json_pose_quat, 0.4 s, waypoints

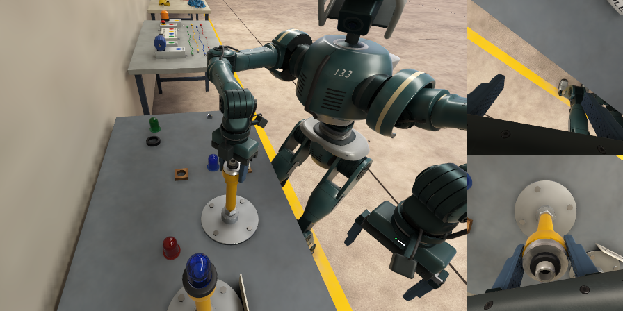R 491 57 217, 0 0 -100, -29 96 0, 53. L 415 424 244, 0 0 -100, 0 -100 0, 110. Base. Camera 770 424 684, -45 -60 -66, -82 57 4
{"right": {"position": [0.491, 0.057, 0.217], "rotation": [0.000, 0.146, -0.989, 0.002], "gripper": 0.053}, "left": {"position": [0.415, 0.424, 0.244], "rotation": [0.000, 1.000, 0.000, 0.000], "gripper": 0.110}, "base": [0.000, 0.000, 0.000]}

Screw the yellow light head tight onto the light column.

{"right": {"position": [0.491, 0.056, 0.217], "rotation": [0.001, -0.006, -1.000, 0.002], "gripper": 0.045}}
